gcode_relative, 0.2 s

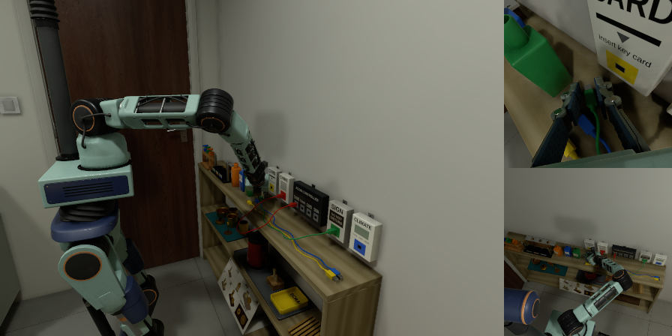R 638 143 27, 42 63 -65, 84 -55 1, 25. Base. Camera 113 -924 501, 39 88 -28, 91 -41 0

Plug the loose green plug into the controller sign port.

G91 G1 X-1.6 Y-2.2 Z-0.2
